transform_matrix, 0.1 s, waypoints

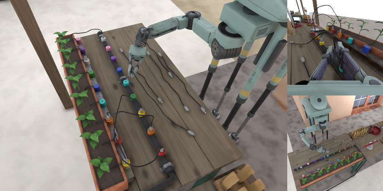R 680 -114 124, 58 79 -19, 81 -59 6, 11. Base. Camera 932 579 841, -26 -57 -78, -91 41 0
matrix: 0.068 0.808 0.585 0.680 0.191 -0.586 0.787 -0.114 0.979 0.058 -0.194 0.124; gripper: 0.011
base: 0.000 0.000 0.000

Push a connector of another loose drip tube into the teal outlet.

matrix: 0.023 0.722 0.692 0.702 0.051 -0.692 0.720 -0.133 0.998 0.018 -0.053 0.108; gripper: 0.000
base: 0.000 -0.001 0.000
